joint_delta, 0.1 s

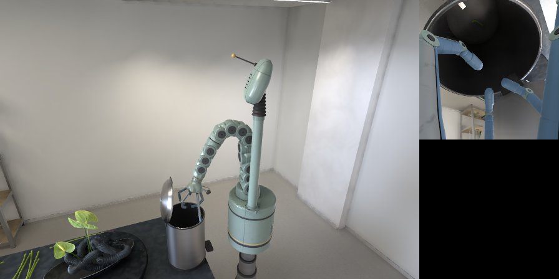R joints -31 2 2 36 4 4 -15, 345 214 1208, 24 22 -94, 71 62 33, 40, tips 0 -26 166, 135 -44 169, 15 21 166, -16 21 165, -137 -45 167. Torso joints 378. Camera -286 1285 2181, 38 -84 -38, -91 -41 -1

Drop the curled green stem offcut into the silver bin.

R500499500500500501500501t500500500i504499496m500499500r500499500l499499499
